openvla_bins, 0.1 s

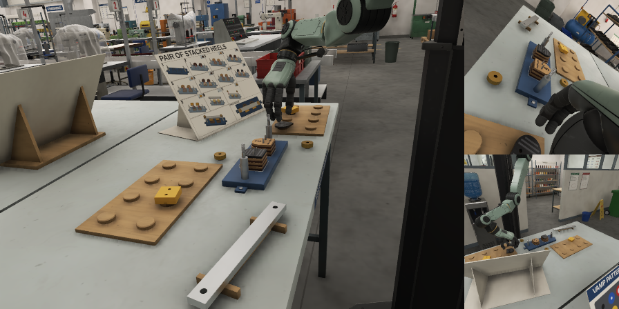R 161 -135 1114, 7 93 37, -59 34 -73, 62, tips 19 16 149, 31 97 150, 8 96 150, -14 48 80. Base. Camera 368, -7 -92 -38

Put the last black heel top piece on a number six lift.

128 128 128 128 128 128 137 128 128 128 128 128 128 128 128 128 128 128 128 128 128 128
